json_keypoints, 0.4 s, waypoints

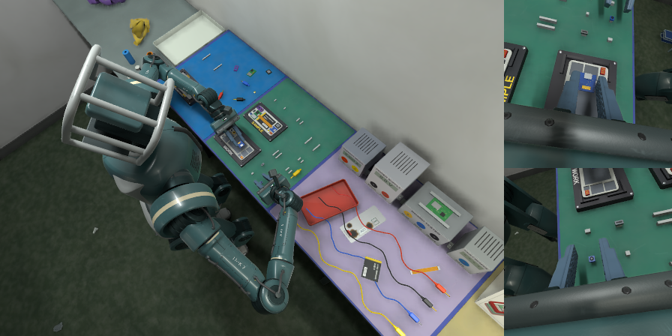R 305 -119 44, -18 80 -57, 97 22 1, 31. L 304 69 59, 15 -75 -64, -98 -20 0, 23. Base. Camera 199 -543 1110, 8 41 -91, 88 -45 -12
{"right": {"points": [326.5, -214.9, 113.0, 280.2, -124.7, 44.0, 329.9, -113.3, 44.3]}, "left": {"points": [285.3, 159.6, 135.4, 282.8, 65.0, 58.6, 324.9, 73.7, 58.5]}, "base": [0.0, 0.0, 0.000]}

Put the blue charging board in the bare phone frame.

{"right": {"points": [326.3, -214.8, 109.9, 279.8, -124.8, 40.7, 329.5, -113.4, 40.9]}, "left": {"points": [283.7, 128.6, 114.9, 283.4, 34.5, 38.0, 320.8, 42.2, 37.9]}, "base": [-0.1, 0.0, 0.000]}
